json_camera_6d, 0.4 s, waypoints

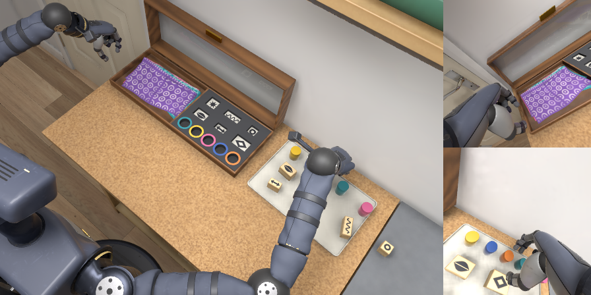R 297 66 1112, -2 51 86, 75 -56 35, 48, tips 15 16 124, 24 78 125, 6 79 125, -10 40 66, -21 39 60. L -345 -296 1224, 5 55 83, -64 66 -40, 19, tips 15 -23 124, 15 -70 126, 6 -43 74, -10 -41 66, -21 -39 60. Base. Camera 1081, 2 -51 -86
{"right": {"position": [0.297, 0.066, 1.112], "rotation": [-0.661, -0.654, 0.367, 0.750, -0.560, 0.352], "gripper": 0.048, "thumb": [0.015, 0.016, 0.124], "index": [0.024, 0.078, 0.125], "middle": [0.006, 0.079, 0.125], "ring": [-0.010, 0.040, 0.066], "little": [-0.021, 0.039, 0.060]}, "left": {"position": [-0.345, -0.296, 1.224], "rotation": [0.768, 0.513, -0.383, -0.638, 0.659, -0.398], "gripper": 0.019, "thumb": [0.015, -0.023, 0.124], "index": [0.015, -0.070, 0.126], "middle": [0.006, -0.043, 0.074], "ring": [-0.010, -0.041, 0.066], "little": [-0.021, -0.039, 0.060]}, "base": [0.000, 0.000, 0.000]}

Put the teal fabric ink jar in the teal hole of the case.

{"right": {"position": [0.356, 0.094, 1.115], "rotation": [-0.645, -0.667, 0.375, 0.764, -0.545, 0.344], "gripper": 0.048, "thumb": [0.015, 0.015, 0.124], "index": [0.024, 0.078, 0.125], "middle": [0.006, 0.079, 0.125], "ring": [-0.010, 0.040, 0.066], "little": [-0.021, 0.039, 0.060]}, "left": {"position": [-0.345, -0.296, 1.224], "rotation": [0.768, 0.513, -0.383, -0.638, 0.659, -0.399], "gripper": 0.018, "thumb": [0.015, -0.024, 0.124], "index": [0.015, -0.070, 0.126], "middle": [0.006, -0.043, 0.074], "ring": [-0.010, -0.041, 0.066], "little": [-0.021, -0.039, 0.059]}, "base": [0.000, 0.000, 0.000]}
